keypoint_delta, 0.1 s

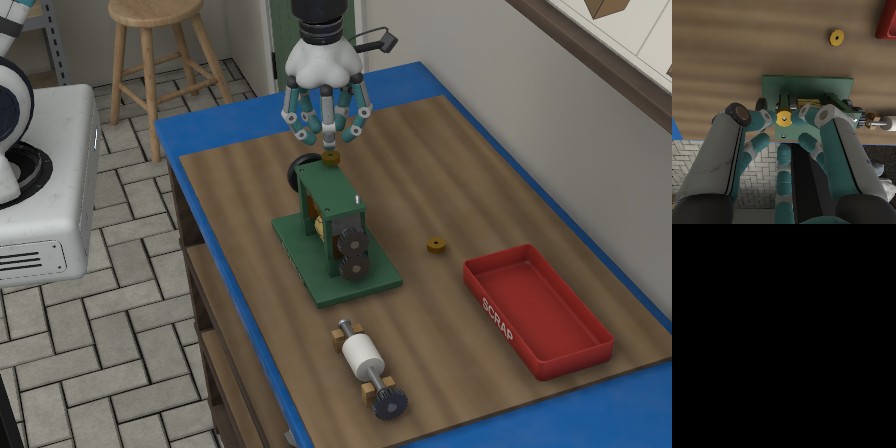R -58 796 1346, -1 100 0, -53 -1 -85, 38, tips 0 -27 146, 26 -8 147, 16 22 147, -16 21 147, -26 -8 147. Base. Camera 986, -3 58 81, 100 6 0

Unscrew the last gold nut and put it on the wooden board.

R500514500498500497503500504t500501500i500500500m500499500r500500500l501500500 B500500500
